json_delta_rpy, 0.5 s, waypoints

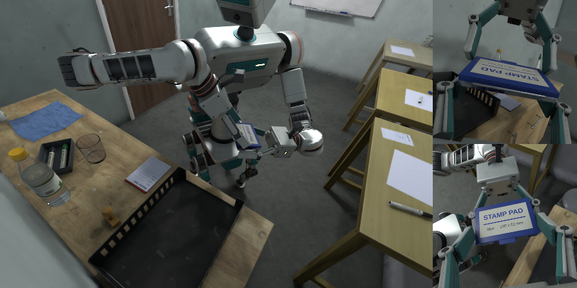R 519 -232 248, 18 57 -80, 95 -30 0, 109. L 518 -233 204, -31 -95 10, -95 31 0, 108. Camera 895 -519 632, -63 35 -69, 43 90 6

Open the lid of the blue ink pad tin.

{"right": {"position": {"x": 13.6, "y": 41.8, "z": 36.1}, "rotation": {"roll": 1.0, "pitch": -0.3, "yaw": -0.1}, "grip": 0.67}, "left": {"position": {"x": -0.7, "y": -1.5, "z": -3.5}, "rotation": {"roll": -0.1, "pitch": -0.2, "yaw": 0.0}, "grip": 0.67}}
